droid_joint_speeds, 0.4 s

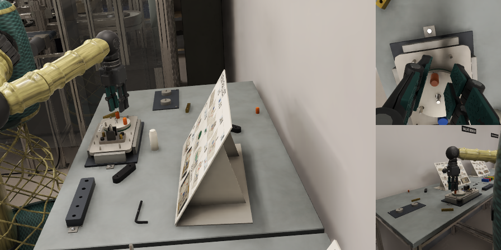R joints 114 99 73 135 -88 -97 -6, 436 -484 105, 1 0 -100, 68 -73 1, 30. Torso joints 614. Base. Camera 149 -1936 672, 32 85 -42, 92 -39 -8

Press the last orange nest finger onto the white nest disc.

[0.02, -0.37, -0.05, -0.48, 0.06, 0.07, -0.34, 0.73, 0.000, 0.000, 0.000, 0.000]
